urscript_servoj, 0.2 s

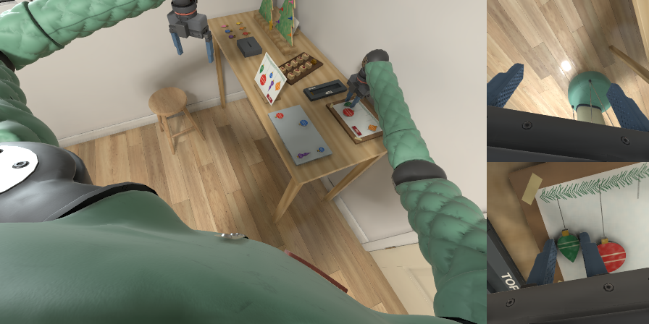R joints 52 12 -36 55 35 -96 69, 991 -176 29, 0 0 -100, -74 -67 0, 32. L joints 65 70 -61 115 84 -98 43, 676 432 308, 0 0 -100, 0 -100 0, 110. Torso joints 799. Base. Head 22 60. Camera 127 30 721, 46 19 -87, 38 -93 0
servoj([0.8991, 0.2135, -0.6280, 0.9670, 0.6056, -1.6761, 1.1996]) # right
rq_move(182) # right
servoj([1.1418, 1.2155, -1.0696, 2.0079, 1.4722, -1.7139, 0.7472]) # left
rq_move(0) # left
set_torso([0.799])
set_base([0.000, 0.000, 0.0000])
set_head([0.3855, 1.0461])

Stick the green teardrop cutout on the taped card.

servoj([0.9000, 0.2156, -0.6261, 0.9762, 0.6068, -1.6852, 1.2022]) # right
set_head([0.3836, 1.0448])
